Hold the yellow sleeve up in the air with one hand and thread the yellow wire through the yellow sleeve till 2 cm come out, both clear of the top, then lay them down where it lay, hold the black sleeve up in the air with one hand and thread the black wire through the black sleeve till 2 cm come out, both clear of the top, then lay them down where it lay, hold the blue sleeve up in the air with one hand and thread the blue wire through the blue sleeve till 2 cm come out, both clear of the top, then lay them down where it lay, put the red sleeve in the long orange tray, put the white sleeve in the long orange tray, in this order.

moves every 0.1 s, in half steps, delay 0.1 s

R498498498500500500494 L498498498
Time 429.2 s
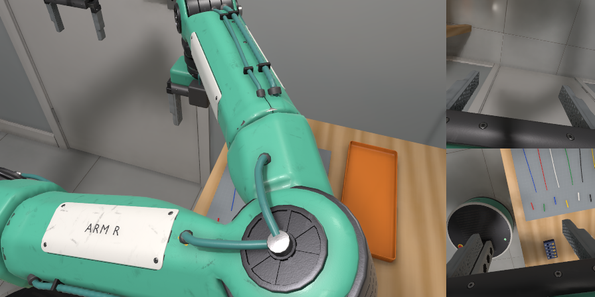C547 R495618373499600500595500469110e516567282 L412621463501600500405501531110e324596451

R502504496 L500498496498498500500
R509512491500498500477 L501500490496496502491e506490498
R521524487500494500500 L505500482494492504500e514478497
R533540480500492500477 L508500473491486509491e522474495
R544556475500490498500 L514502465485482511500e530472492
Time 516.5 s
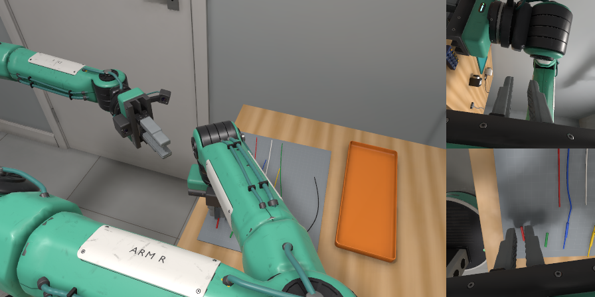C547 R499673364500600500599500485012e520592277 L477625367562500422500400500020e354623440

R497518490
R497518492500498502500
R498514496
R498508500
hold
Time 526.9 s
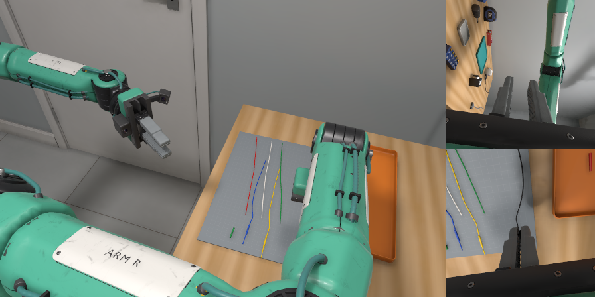C547 R551662353500600500597501477003e515582270 L477625367562500422500400500020e354623440

R597498506
R587512506
R572530505
R544542503
R518546501
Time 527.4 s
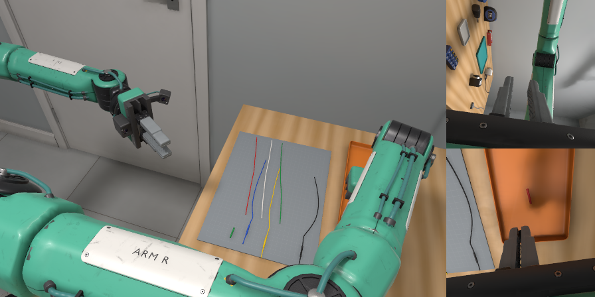C547 R576665355499600500597501477003e522595280 L477625367562500422500400500020e354623440

R504536498
R500522498
R498510500500500500500
hold
hold
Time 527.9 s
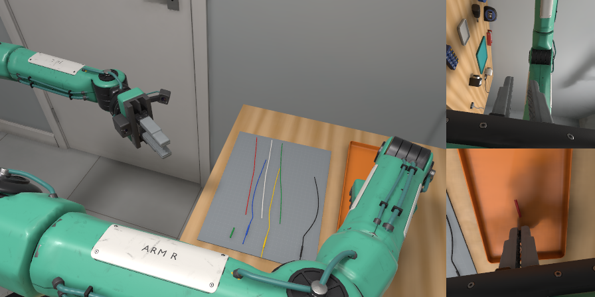C547 R578674355500600500597500477003e523599283 L477625367562500422500400500020e354623440

hold
R496502498
R498508498
R498510498
R498510498
R498506498
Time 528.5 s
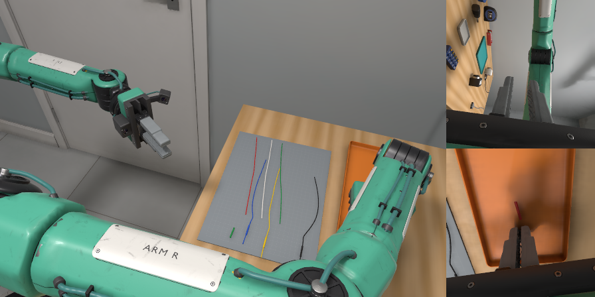C547 R578676356500600500597500477003e523599283 L477625367562500422500400500020e354623440

R498502498500500500510
R498500498500500500509
hold
hold
hold
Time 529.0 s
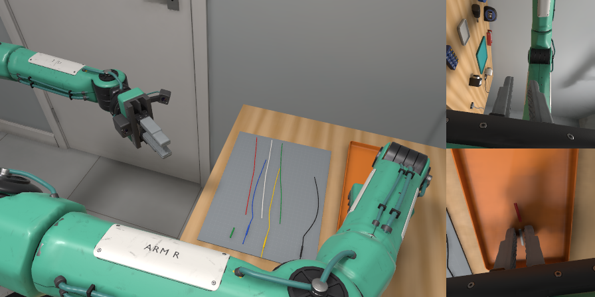C547 R579677356500600500597500477012e523600283 L477625367562500422500400500020e354623440

hold
R496486498
R496470498500500500504
R496450498
R494432498500500500512
R486414497
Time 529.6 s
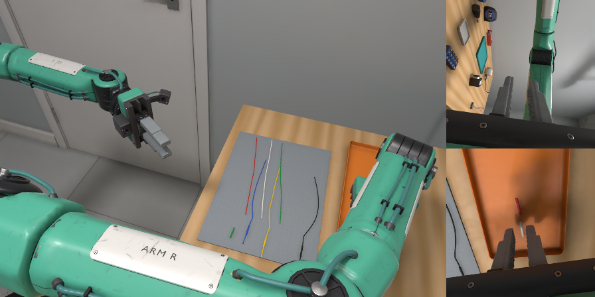C547 R578670355500600500597500477026e523598282 L477625367562500422500400500020e354623440

R480406495500500500512
R476408496
R476418494500500500507
R478432495
R482446495500500500503
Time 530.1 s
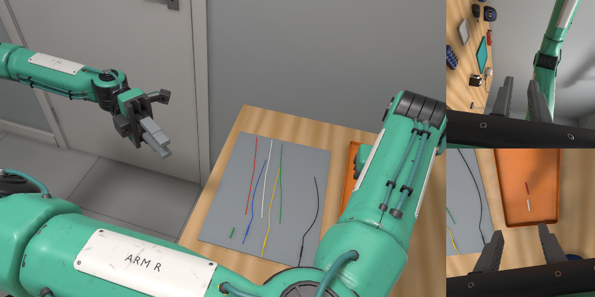C547 R573647354500600500597500477047e520592278 L477625367562500422500400500020e354623440

R488462497
R492476499
R494488498
hold
hold
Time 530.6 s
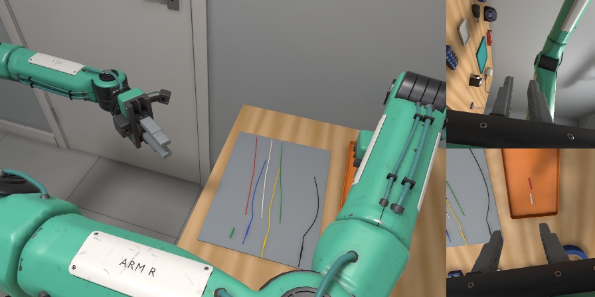C547 R571640354500600500597500477050e520590276 L477625367562500422500400500020e354623440

hold
hold
hold
hold
hold
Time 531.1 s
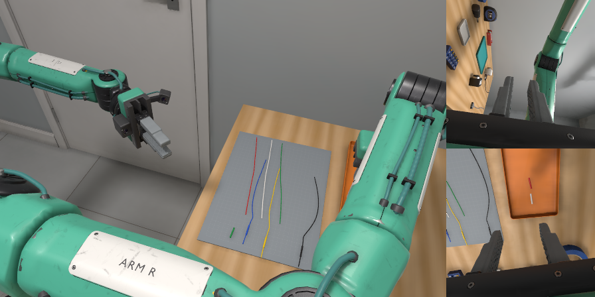C547 R571640354500600500597500477050e520590276 L477625367562500422500400500020e354623440

hold
hold
hold
hold
hold
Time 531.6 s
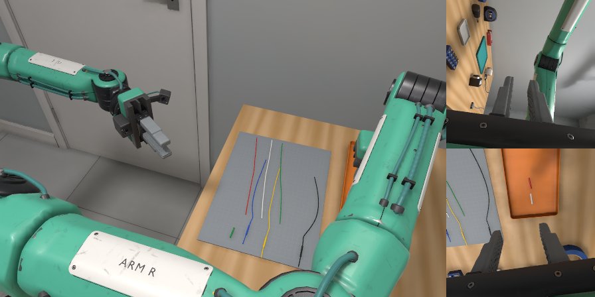C547 R571640354500600500597500477050e520590276 L477625367562500422500400500020e354623440

done
